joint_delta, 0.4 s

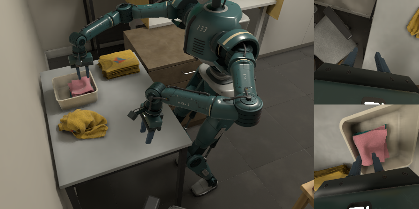R joints 82 32 -88 60 84 -83 -60, 602 -253 112, 4 0 -100, 100 -3 4, 31. L joints 92 64 -97 112 80 -77 49, 462 287 161, 21 -1 -98, -1 -100 1, 51. Torso joints 392. Base. Camera 694 967 988, -28 -68 -68, -92 38 0

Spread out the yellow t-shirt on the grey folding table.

R510504505509499488509500
